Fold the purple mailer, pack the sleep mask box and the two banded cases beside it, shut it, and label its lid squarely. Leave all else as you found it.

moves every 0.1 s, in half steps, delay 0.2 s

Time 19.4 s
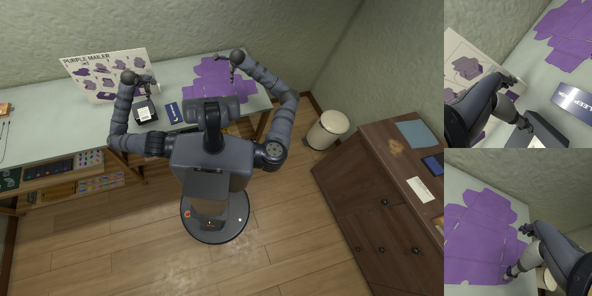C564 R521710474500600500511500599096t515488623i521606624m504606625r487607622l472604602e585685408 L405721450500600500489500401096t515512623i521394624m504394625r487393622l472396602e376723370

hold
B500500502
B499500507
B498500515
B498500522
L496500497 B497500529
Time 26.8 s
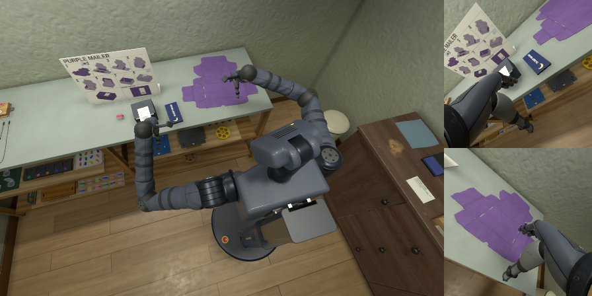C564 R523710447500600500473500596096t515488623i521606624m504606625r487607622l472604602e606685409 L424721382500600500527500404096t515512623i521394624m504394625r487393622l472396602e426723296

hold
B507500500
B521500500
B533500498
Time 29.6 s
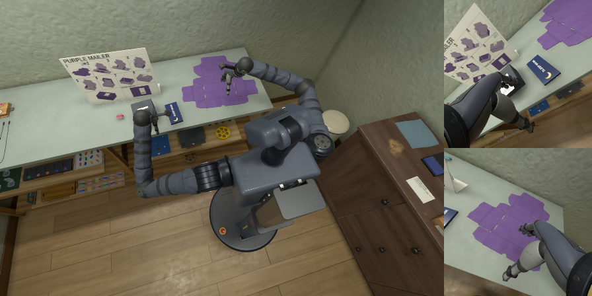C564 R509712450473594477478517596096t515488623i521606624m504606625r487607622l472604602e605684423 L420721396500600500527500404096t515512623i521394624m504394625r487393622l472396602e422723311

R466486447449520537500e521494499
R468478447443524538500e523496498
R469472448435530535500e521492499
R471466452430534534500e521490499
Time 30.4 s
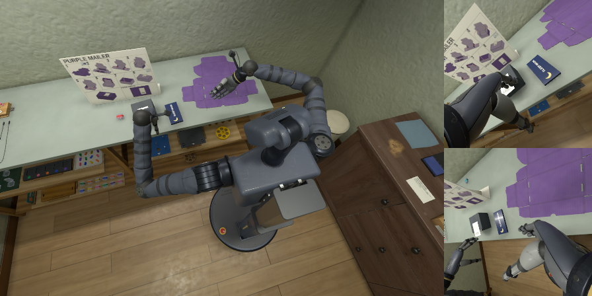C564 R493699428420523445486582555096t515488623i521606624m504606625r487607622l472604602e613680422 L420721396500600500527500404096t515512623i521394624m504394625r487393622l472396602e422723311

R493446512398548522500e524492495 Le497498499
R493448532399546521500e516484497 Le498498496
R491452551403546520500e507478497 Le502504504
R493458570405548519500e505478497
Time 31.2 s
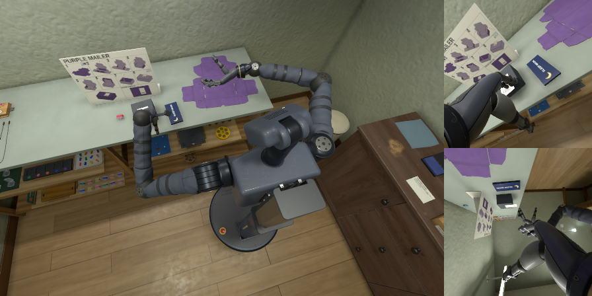C564 R489677448413469537452566442096t515488623i521606624m504606625r487607622l472604602e619673421 L420721396500600500527500404096t515512623i521394624m504394625r487393622l472396602e422723311

R540516594407558520500
R549526590408560521500
R557536583411560522500
R564542574416560524500
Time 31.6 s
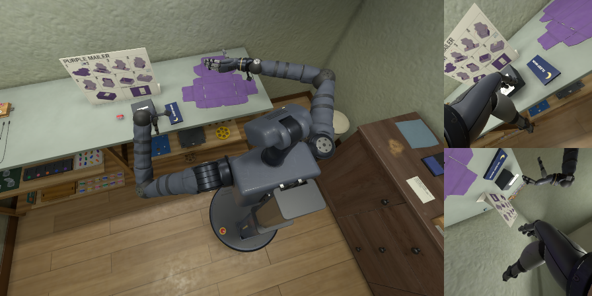C564 R498680471442503581419511442096t515488623i521606624m504606625r487607622l472604602e620667420 L420721396500600500527500404096t515512623i521394624m504394625r487393622l472396602e422723311

R569546562421562524500
R573550552424562523500
R574550540430562520500
R575550527434562520500e504480494
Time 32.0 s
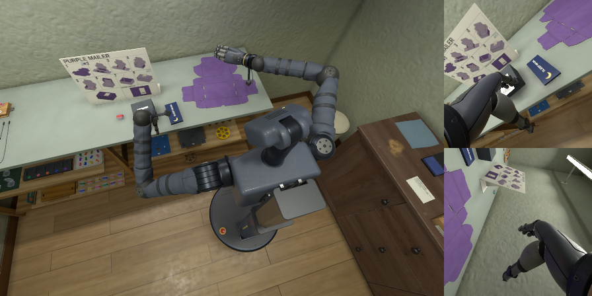C564 R514691486477550583405471491096t515488623i521606624m504606625r487607622l472604602e621661419 L420721396500600500527500404096t515512623i521394624m504394625r487393622l472396602e422723311

R573548514439560520500e503476492
R570542507445558520500e503478492
R564538500450556517500e501480493
R559534494455554513500e500486496
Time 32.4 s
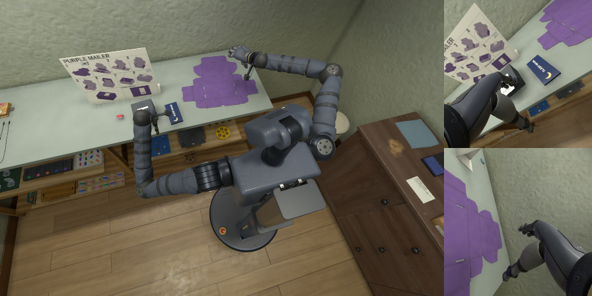C564 R531704491499584555420467549096t515488623i521606624m504606625r487607622l472604602e622657417 L420721396500600500527500404096t515512623i521394624m504394625r487393622l472396602e422723311

R554530488459550511500e499482494
R548528484463544511500e501482493
R541522483469540510500e502488495
R536516483472536507500e500490496
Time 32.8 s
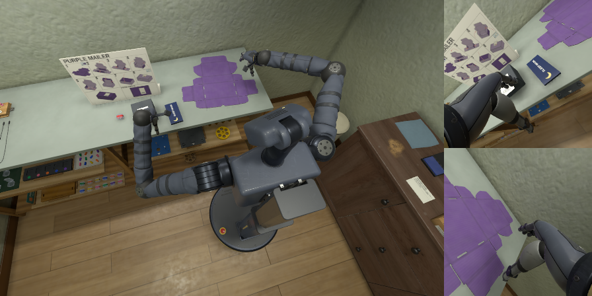C564 R544712488505597523450482585096t515488623i521606624m504606625r487607622l472604602e622653416 L420721396500600500527500404096t515512623i521394624m504394625r487393622l472396602e422723311

R530514484476532505500e498490496
R524510484482526504500e499492498
R518506487486520502500e501494497
R515506490487516502500e499496498
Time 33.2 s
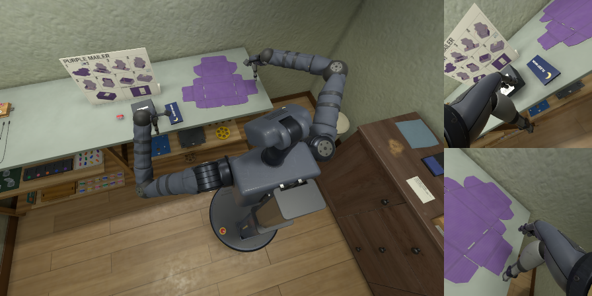C564 R551716483502600502474498597096t515488623i521606624m504606625r487607622l472604602e623651415 L420721396500600500527500404096t515512623i521394624m504394625r487393622l472396602e422723311

R508504494492510502500
hold
R502500499
hold
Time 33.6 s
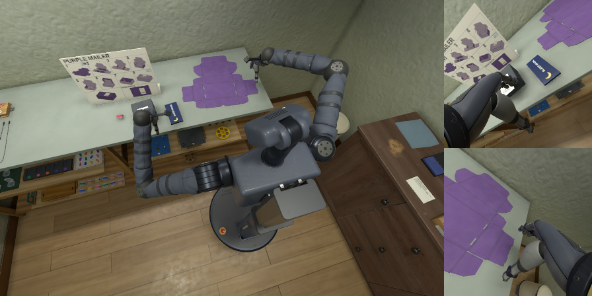C564 R554717481501600495484505599096t515488623i521606624m504606625r487607622l472604602e623650414 L420721396500600500527500404096t515512623i521394624m504394625r487393622l472396602e422723311

R500500500
hold
R499510503 L510504522
R499530507 L528512560500502500500
R499546512 L540518589497504499500
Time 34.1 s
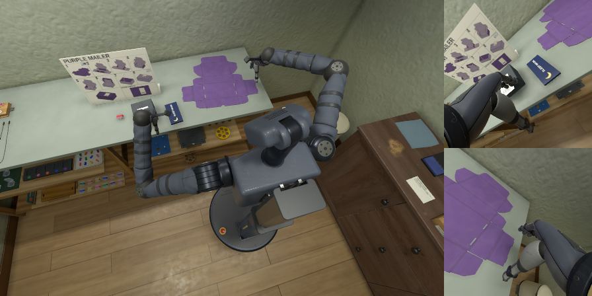C564 R554717481501600495484505599096t515488623i521606624m504606625r487607622l472604602e623650414 L420721396500600500527500404096t515512623i521394624m504394625r487393622l472396602e422723311

R498550514 L545520598497504499500
R498548514 L546520598500506500500
R498546510 L545518594500506500500
R499544512 L545518594500504500500
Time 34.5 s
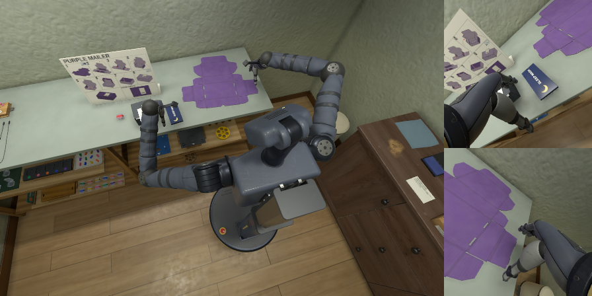C564 R553725483501600495484505599096t515488623i521606624m504606625r487607622l472604602e621654416 L427725413500600498525498403096t515512623i521394624m504394625r487393622l472396602e423723326

R498546514e493538512 L546520596500504500500
R497544521 L546520596500504500500
R498538528 L546520596500504500500
R495534531 L546520596500504500500
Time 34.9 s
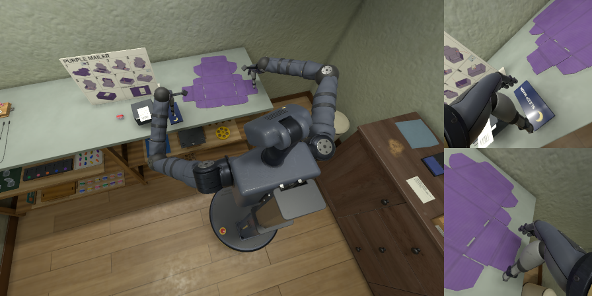C564 R553735486501600495484505599096t515488623i521606624m504606625r487607622l472604602e619661419 L437729433501600497521497402096t515512623i521394624m504394625r487393622l472396602e431723345

R495532531 L544520597500504500500
R496528524 L544520597500504500500
R500520513 L546520596500504500500
R499516503 L536530589
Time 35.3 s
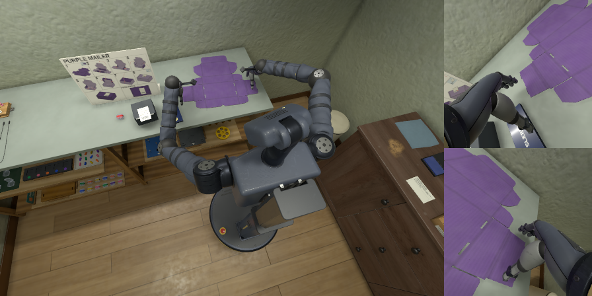C564 R552743493501600495484506599096t515488623i521606624m504606625r487607622l472604602e614668421 L446733454501600495518495402096t515512623i521394624m504394625r487393622l472396602e441720362

R500512500 L515550583500502500500
R500514500 L500558564
R500514500 L497550535
R499514498 L499538512
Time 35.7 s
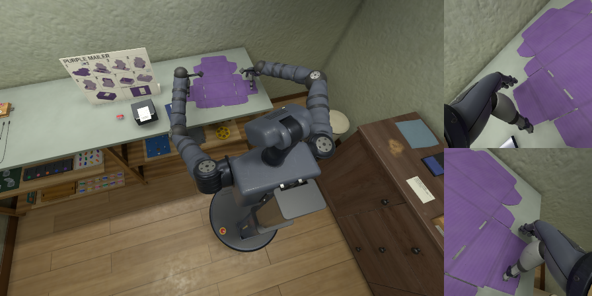C564 R552747494501600495484505599096t515488623i521606624m504606625r487607622l472604602e613671422 L453740474501600494516494401096t515512623i521394624m504394625r487393622l472396602e454712376

R501514497 L499534503
R501514497 L500526500
R502514499 L500518500
hold
